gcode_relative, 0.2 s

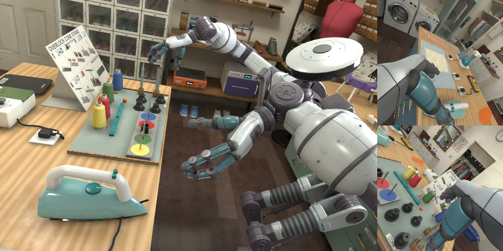R 722 -307 1088, 33 -5 -94, 85 44 28, 119, tips 21 -14 152, 34 129 154, 9 130 155. L 603 433 1163, 89 -13 -43, -4 -97 22, 119, tips 21 14 152, 30 -130 154, 6 -130 154. Base. Camera 672 955 1523, -8 -86 -51, -98 -1 18

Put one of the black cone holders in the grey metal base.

T1 G91 G1 X-0.5 Y-0.2 Z-14.3 A-1.2 B1.1 C1.5 S119.0
T1 M100 (thumb) 0.1 1.9 0.5
T1 M100 (index) -0.1 -5.0 1.0
T1 M100 (middle) 0.0 -2.5 0.0
